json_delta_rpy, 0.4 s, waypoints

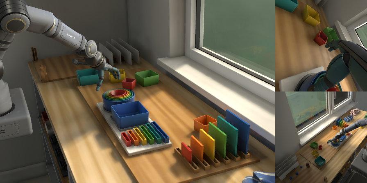R 501 48 95, 6 -3 -100, 81 58 3, 81, tips 13 -26 94, 18 105 94, 3 106 95. Base. Camera 123 -1283 651, 33 86 -39, 93 -37 -4

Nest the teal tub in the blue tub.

{"arm": {"position": {"x": -9.4, "y": 143.7, "z": -0.8}, "rotation": {"roll": 0.1, "pitch": 0.2, "yaw": 26.3}, "thumb": {"thumb_x": 0.0, "thumb_y": -0.2, "thumb_z": -0.7}, "index": {"index_x": 0.0, "index_y": -0.1, "index_z": -0.8}, "middle": {"middle_x": -0.1, "middle_y": -0.1, "middle_z": 0.1}}, "base": {"forward": 0.0, "left": -0.2, "turn_left": 0.0}}
